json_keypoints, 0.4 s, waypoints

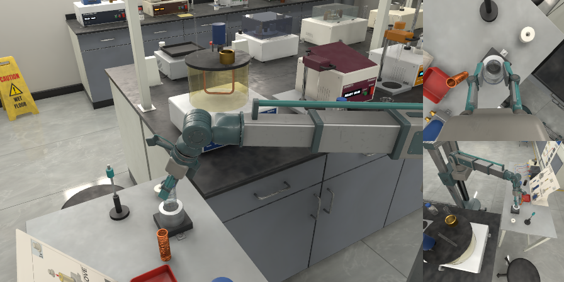R 794 -434 133, 29 -33 -90, -74 -67 0, 37. Base. Camera 1007 270 713, -38 -77 -51, -88 47 -4
{"arm": {"points": [758.7, -394.4, 240.9, 815.3, -414.5, 133.2, 772.9, -452.6, 133.1]}, "base": [0.0, 0.0, 0.000]}

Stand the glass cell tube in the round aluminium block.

{"arm": {"points": [758.7, -394.4, 239.9, 821.6, -408.7, 132.2, 766.4, -458.3, 132.1]}, "base": [-0.1, 0.0, 0.000]}
